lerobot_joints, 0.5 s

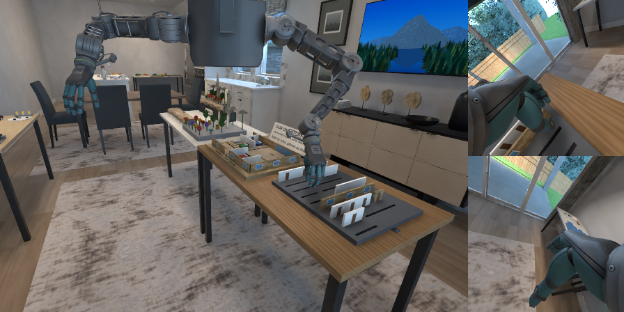R joints 78 110 -96 128 -115 40 -151, 391 -471 1207, 0 0 -100, 100 -1 0, 96, tips 15 -12 123, 21 106 124, 4 106 125, -13 107 122. L joints 18 67 -69 108 -4 -42 88, 411 328 943, 5 0 -100, -100 -7 -5, 35, tips 15 -22 124, 24 -72 125, 6 -72 125, -10 -40 66. Torso joints 617. Base. Camera 1227 17 1366, -93 2 -37, 1 100 2
{"right_j1.pos": 78.2, "right_j2.pos": 110.2, "right_j3.pos": -96.5, "right_j4.pos": 127.8, "right_j5.pos": -115.5, "right_j6.pos": 39.5, "right_j7.pos": -150.9, "right_grip.pos": 100, "right_thumb_x.pos": 15.0, "right_thumb_y.pos": -12.0, "right_thumb_z.pos": 123.1, "right_index_x.pos": 21.1, "right_index_y.pos": 105.7, "right_index_z.pos": 124.2, "right_middle_x.pos": 4.0, "right_middle_y.pos": 106.3, "right_middle_z.pos": 125.3, "right_ring_x.pos": -12.5, "right_ring_y.pos": 106.7, "right_ring_z.pos": 121.6, "left_j1.pos": 17.8, "left_j2.pos": 66.5, "left_j3.pos": -69.1, "left_j4.pos": 107.8, "left_j5.pos": -4.5, "left_j6.pos": -42.1, "left_j7.pos": 88.5, "left_grip.pos": 36, "left_thumb_x.pos": 14.6, "left_thumb_y.pos": -21.7, "left_thumb_z.pos": 124.2, "left_index_x.pos": 23.9, "left_index_y.pos": -71.5, "left_index_z.pos": 125.1, "left_middle_x.pos": 6.3, "left_middle_y.pos": -71.7, "left_middle_z.pos": 125.3, "left_ring_x.pos": -9.8, "left_ring_y.pos": -40.2, "left_ring_z.pos": 65.7, "t1.pos": 617.2, "forward.pos": 0.0, "left.pos": 0.0, "turn_left.pos": 0.0}

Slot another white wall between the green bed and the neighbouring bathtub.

{"right_j1.pos": 78.2, "right_j2.pos": 110.2, "right_j3.pos": -96.6, "right_j4.pos": 127.8, "right_j5.pos": -115.5, "right_j6.pos": 39.4, "right_j7.pos": -150.8, "right_grip.pos": 100, "right_thumb_x.pos": 14.9, "right_thumb_y.pos": -12.0, "right_thumb_z.pos": 123.1, "right_index_x.pos": 21.1, "right_index_y.pos": 105.6, "right_index_z.pos": 124.3, "right_middle_x.pos": 3.9, "right_middle_y.pos": 106.3, "right_middle_z.pos": 125.3, "right_ring_x.pos": -12.6, "right_ring_y.pos": 106.7, "right_ring_z.pos": 121.6, "left_j1.pos": 25.3, "left_j2.pos": 61.2, "left_j3.pos": -65.6, "left_j4.pos": 90.8, "left_j5.pos": 8.2, "left_j6.pos": -44.6, "left_j7.pos": 88.9, "left_grip.pos": 37, "left_thumb_x.pos": 14.6, "left_thumb_y.pos": -21.5, "left_thumb_z.pos": 124.7, "left_index_x.pos": 23.9, "left_index_y.pos": -71.6, "left_index_z.pos": 125.1, "left_middle_x.pos": 6.2, "left_middle_y.pos": -71.8, "left_middle_z.pos": 125.3, "left_ring_x.pos": -9.8, "left_ring_y.pos": -40.6, "left_ring_z.pos": 66.1, "t1.pos": 617.9, "forward.pos": -0.1, "left.pos": 0.1, "turn_left.pos": 0.0}
